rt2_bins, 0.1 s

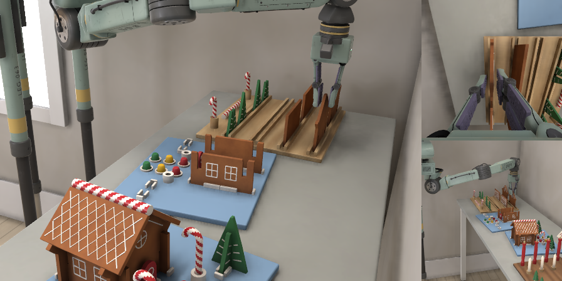R 854 67 125, 0 0 -100, -100 1 0, 20. Base. Camera 1005 -1017 474, -34 85 -40, 92 39 3

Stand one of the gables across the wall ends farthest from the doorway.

0 128 128 125 128 128 128 212 128 128 128
